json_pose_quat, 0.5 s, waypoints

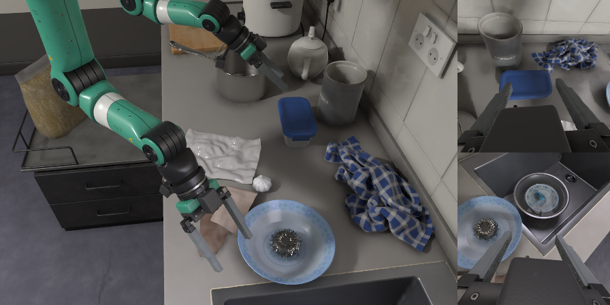R 316 -422 139, 53 -37 -77, -57 -82 0, 80. L 412 72 190, 74 -8 -67, 9 -97 22, 80. Base. Camera 338 -807 799, -5 70 -72, 100 8 0
{"right": {"position": [0.316, -0.422, 0.139], "rotation": [0.103, 0.896, -0.283, 0.326], "gripper": 0.080}, "left": {"position": [0.412, 0.072, 0.190], "rotation": [0.083, 0.910, 0.083, 0.398], "gripper": 0.080}, "base": [0.000, 0.000, 0.000]}

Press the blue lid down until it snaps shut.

{"done": true}
